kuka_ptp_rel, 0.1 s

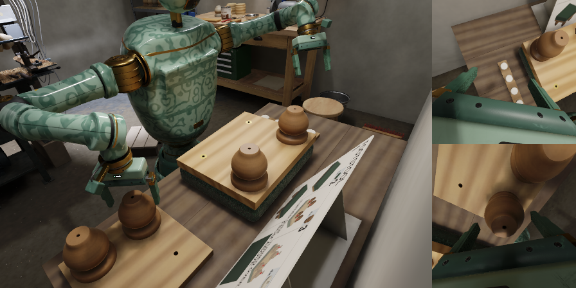R joints 103 94 -90 119 -125 109 39, 381 -457 98, 0 1 -100, -75 -66 -1, 110. L joints 118 71 -86 119 -111 89 -11, 512 275 232, 41 -27 -87, -56 -83 -1, 110. Torso joints 230. Base. Camera 847 -623 568, -56 59 -58, 75 65 -7

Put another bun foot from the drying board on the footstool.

R: PTP_REL {A1 -1.26, A2 -0.17, A3 -1.09, A4 -0.14, A5 0.25, A6 -2.86, A7 1.41}
